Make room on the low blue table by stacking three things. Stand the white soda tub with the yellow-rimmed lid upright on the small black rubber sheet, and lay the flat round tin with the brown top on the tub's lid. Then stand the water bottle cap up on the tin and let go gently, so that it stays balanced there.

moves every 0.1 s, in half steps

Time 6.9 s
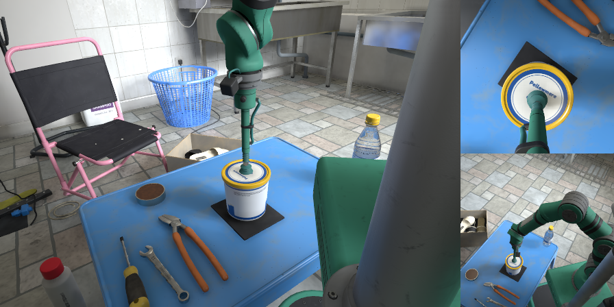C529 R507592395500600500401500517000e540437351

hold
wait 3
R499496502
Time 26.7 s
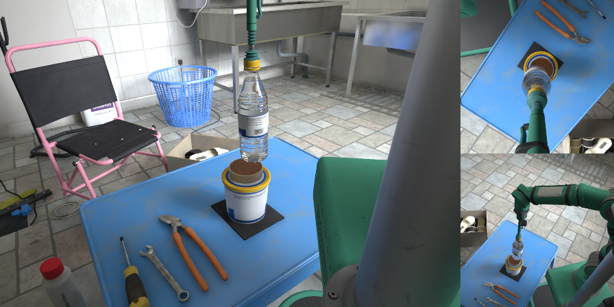C529 R509530396500600500402500517000e561416324

R475514493
R493514496
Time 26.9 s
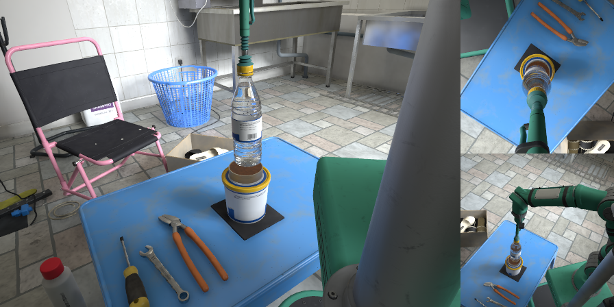C529 R507532395500600500402500517000e560416325

R500508500
hold
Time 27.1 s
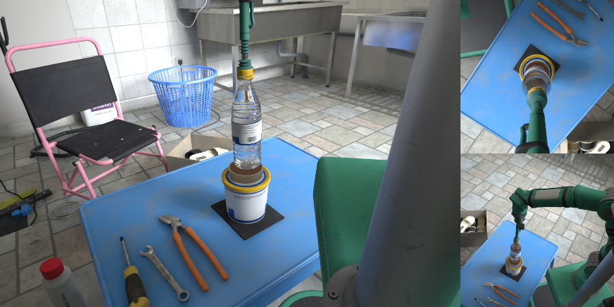C529 R506533395500600500402500517000e560416326

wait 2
R499496502
R497500503
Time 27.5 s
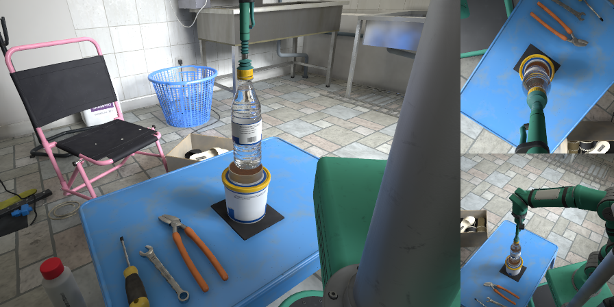C529 R506533395500600500402500517000e560416326

R497504503
R499502502
